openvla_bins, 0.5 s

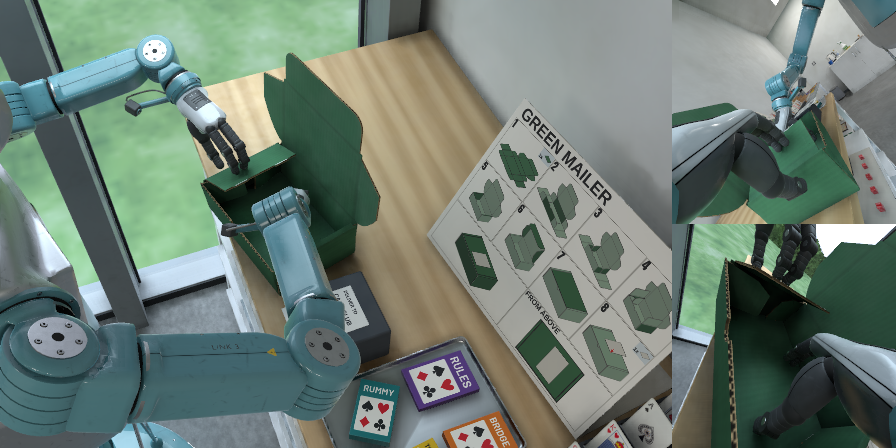R -76 20 1344, 1 60 80, 15 -79 59, 94, tips 16 -5 123, 21 103 125, 4 104 126. L -189 -105 1348, 38 82 42, -57 -15 81, 53, tips 15 -12 124, 21 -80 125, 4 -81 125. Base. Camera 1908, -1 -62 -79

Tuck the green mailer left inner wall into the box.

128 128 128 128 128 128 250 128 128 128 128 128 128 129 129 128 130 132 137 152 123 154 8 130 101 121 128 149 123 128 138 125 128 128 128
